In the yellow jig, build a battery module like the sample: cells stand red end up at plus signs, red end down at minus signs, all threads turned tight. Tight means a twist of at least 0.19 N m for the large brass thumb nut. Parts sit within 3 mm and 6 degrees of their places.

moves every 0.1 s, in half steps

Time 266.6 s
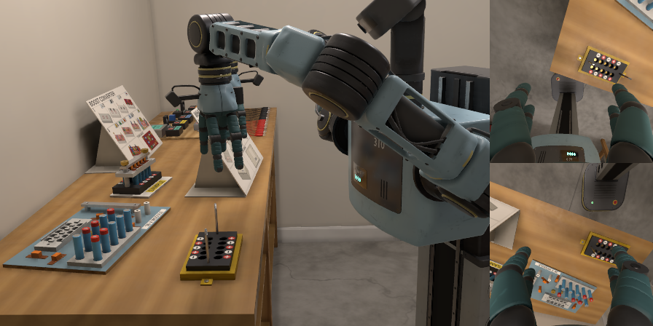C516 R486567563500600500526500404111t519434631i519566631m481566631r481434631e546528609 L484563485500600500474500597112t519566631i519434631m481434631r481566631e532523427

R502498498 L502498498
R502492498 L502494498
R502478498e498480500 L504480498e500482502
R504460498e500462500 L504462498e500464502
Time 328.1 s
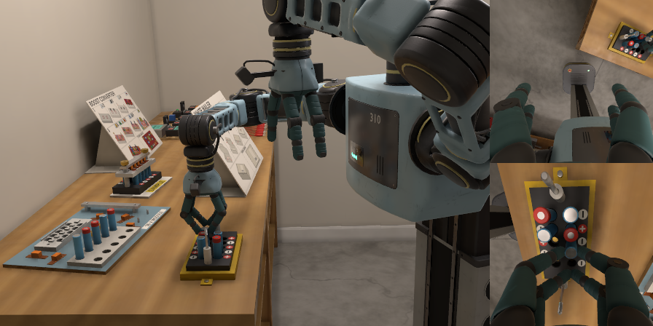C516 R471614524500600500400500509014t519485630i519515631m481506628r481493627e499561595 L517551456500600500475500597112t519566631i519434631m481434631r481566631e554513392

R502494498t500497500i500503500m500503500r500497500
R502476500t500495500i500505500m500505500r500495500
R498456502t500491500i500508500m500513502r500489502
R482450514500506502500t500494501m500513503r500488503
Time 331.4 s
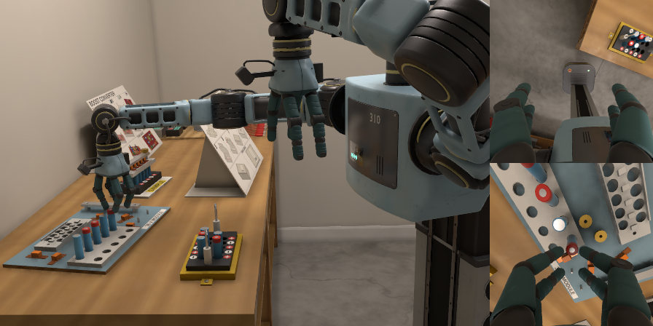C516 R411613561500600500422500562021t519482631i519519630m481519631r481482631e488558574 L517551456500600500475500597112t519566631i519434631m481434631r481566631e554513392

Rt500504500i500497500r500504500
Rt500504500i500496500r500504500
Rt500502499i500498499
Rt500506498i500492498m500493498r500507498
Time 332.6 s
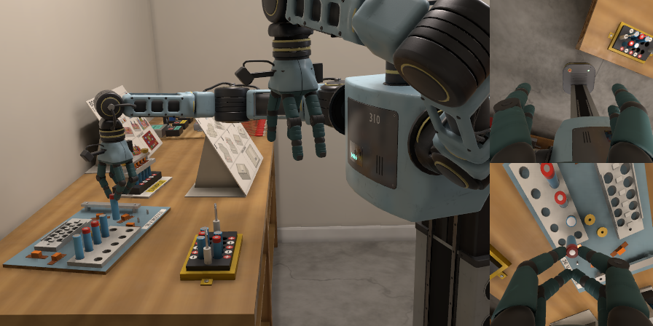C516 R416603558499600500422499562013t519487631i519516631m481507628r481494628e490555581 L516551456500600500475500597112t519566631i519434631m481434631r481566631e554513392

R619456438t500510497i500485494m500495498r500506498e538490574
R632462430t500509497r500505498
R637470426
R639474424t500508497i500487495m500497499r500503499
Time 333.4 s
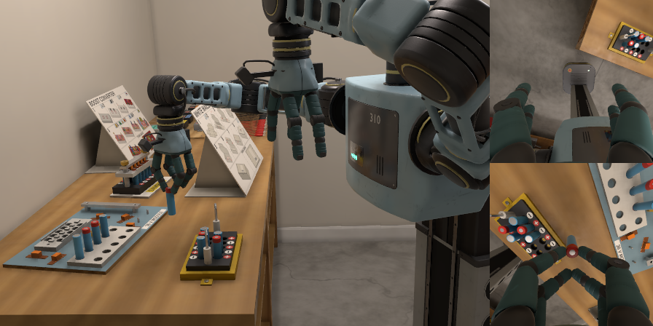C516 R457594536499600500422499562013t519487631i519516631m481508628r481494628e500554597 L517551457500600500475500597112t519566631i519434631m481434631r481566631e554513392

R632502430t500505498m500500499r500499500
R622510434t500506498i500490496m500499500r500501500
R604516445t500508497i500487495m500496499r500504499
R583518455t500509496i500485494m500494498r500506497
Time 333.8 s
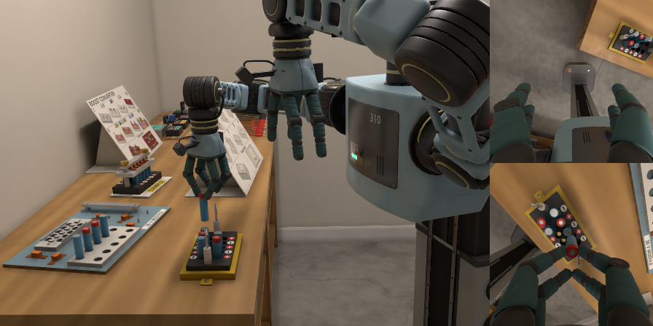C516 R476595526499600500422499562013t519486631i519516631m481508628r481494628e500555597 L517551456500600500475500597112t519566631i519434631m481434631r481566631e554513392

R553514471i500486494m500495498r500505498
R530508483t500508497i500487495m500496499r500504498
hold
Rt500509497i500485494m500495498r500505498
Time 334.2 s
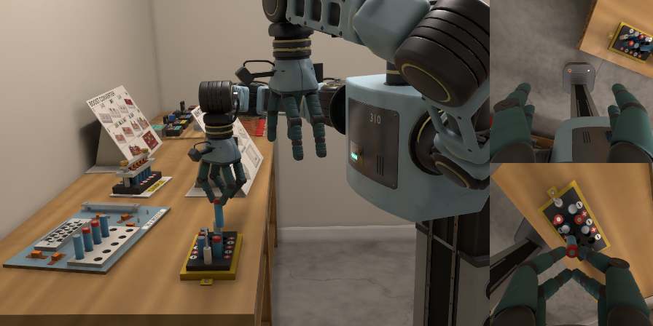C516 R482596522500600500422500562013t519487631i519516631m481507628r481494628e499556595 L517551456500600500475500597112t519566631i519434631m481434631r481566631e554513392

hold
R502498500t500508497i500486494m500496498r500504498
Ri500487495m500497498
Ri500488495m500498499r500503499
R500498500t500507497
Rm500497499
R500500500i500487495
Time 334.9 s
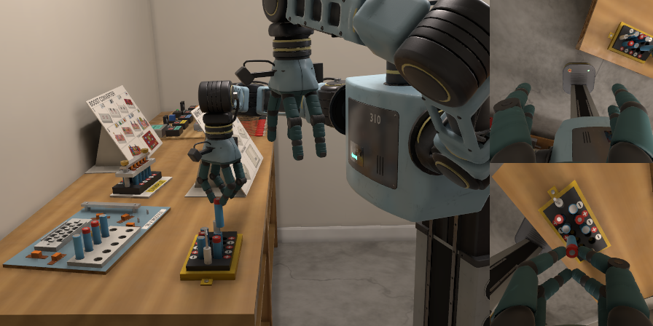C516 R482596522500600500422500562013t519486631i519516631m481507628r481494628e499556595 L517551456500600500475500597112t519566631i519434631m481434631r481566631e554513392

Rt500509497i500486494m500495498r500505498
Rt500510497i500485494m500494497r500506497
hold
R502498500
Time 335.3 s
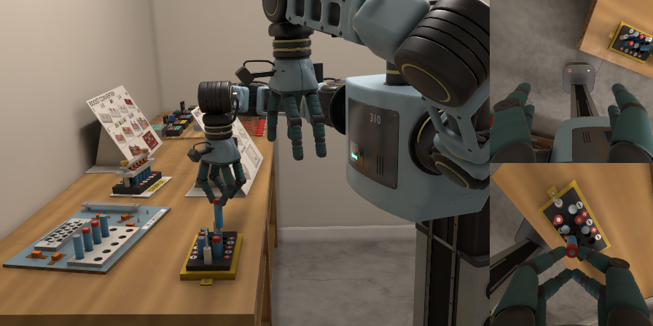C516 R482597522500600500422500562013t519487631i519516631m481507628r481494628e499556595 L517551456500600500475500597112t519566631i519434631m481434631r481566631e554513392

R502506502t500508497i500487495m500496499r500504499
R502522502t500507497i500488495m500498499r500502499
R502546502i500489496m500499499r500501499
R502570502t500506498i500490497m500499500
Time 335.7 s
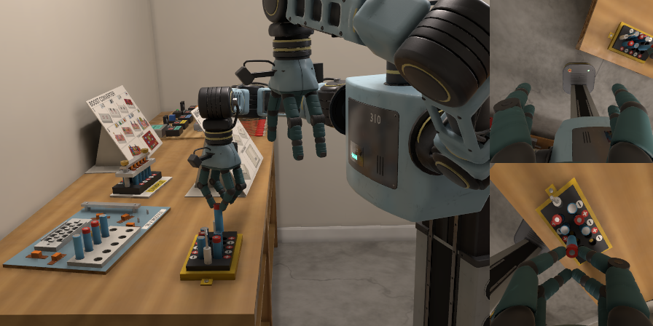C516 R482601522500600500422500562013t519486631i519516631m481507628r481494628e499557596 L517551456500600500475500597112t519566631i519434631m481434631r481566631e554513392

R502574502i500490496e506516505
R502562500t500508498i500487495m500496499r500504499e504514502
R502544498t500508497m500496498
R504534498r500503499
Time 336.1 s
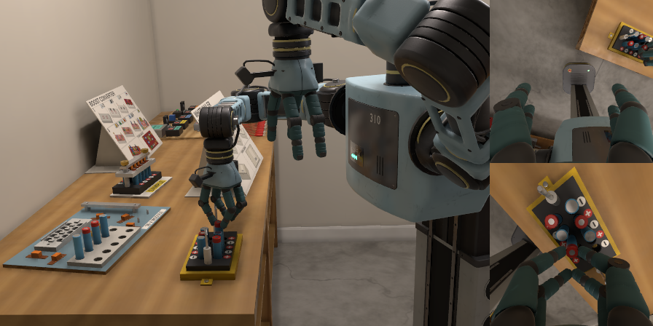C516 R482611522500600500422500562013t519487631i519516631m481507628r481494628e500559597 L517551456500600500475500597112t519566631i519434631m481434631r481566631e554513392

R504528498t500506497i500490496m500499499r500501499
Rt500505498i500491497m500501500r500499500
hold
Rt500508498i500488496m500497499r500503499
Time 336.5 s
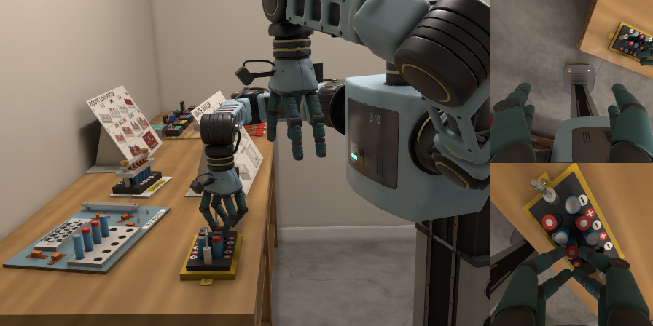C516 R482614522500600500422500562013t519486631i519516631m481508628r481493628e500561597 L516551456500600500475500597112t519566631i519434631m481434631r481566631e554513392

Rt500509497i500485494m500494497r500506497
hold
Rt500507497i500489495m500496498r500504498
R502498500t500502499i500496499m500499500r500501500
Rt500499500i500501500m500502500r500498500
R502496500t500497500i500503500m500504500r500496500
R502492500t500495500i500505500m500505500r500494500
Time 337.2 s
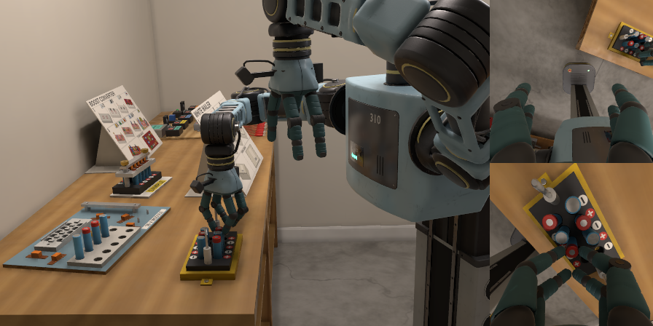C516 R482614522500600500422500562018t519484631i519518631m481510628r481492628e500561597 L517551456500600500475500597112t519566631i519434631m481434631r481566631e554513392

R502476500
R498458502t500497500i500501500m500505501r500494501
R477452510500504500500i500499500m500505502r500494502
R452454519502508500500m500506502r500494502
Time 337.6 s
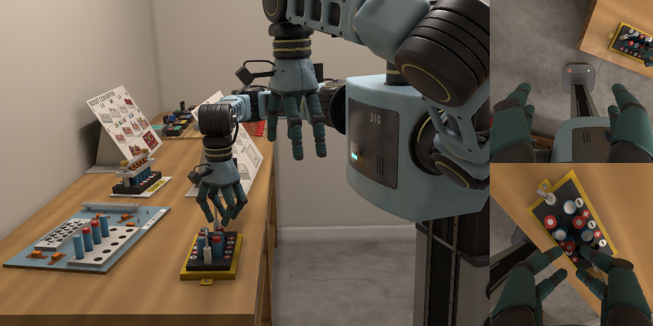C516 R480608523500600500422500563023t519480631i519520631m481515629r481485629e500559597 L517551456500600500475500597112t519566631i519434631m481434631r481566631e554513392

R416460533500514500500r500495502
R391466545500518500500m500503501
R368472552500522502500m500502501r500498501
R355482559502524502500
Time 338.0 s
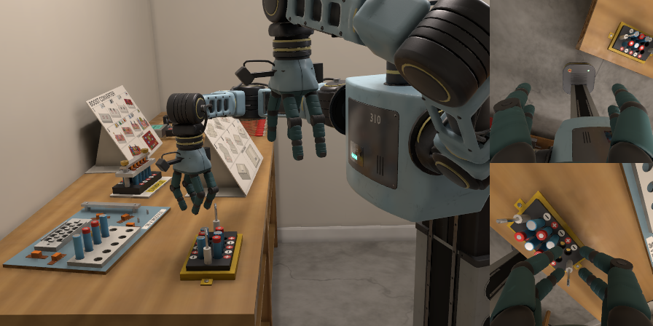C516 R463603530501600500429501570023t519480631i519519631m481519631r481481631e500557597 L517551456500600500475500597112t519566631i519434631m481434631r481566631e554513392

R347490560502526502500
R343496562502526502500
R343504562502528502500
R345510562502528502500
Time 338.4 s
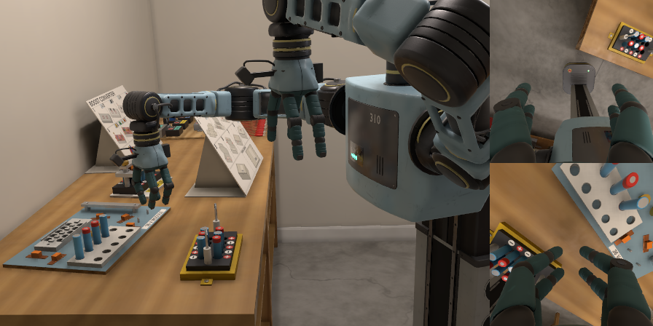C516 R437602539502600500440501580023t519480631i519519631m481519631r481481631e495557591 L516551456500600500475500597112t519566631i519434631m481434631r481566631e554513392

R351520561502526504500
R361528556502524504500
R384532548502520504500
R410532537502516504500
